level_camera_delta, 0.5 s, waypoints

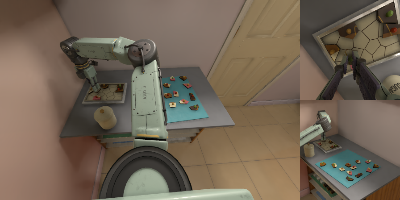R -343 467 488, 0 100 0, 92 -1 -39, 11. Base. Camera 541, 0 77 64, 100 0 0

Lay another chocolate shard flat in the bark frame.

R475505499501507501498 B500500500
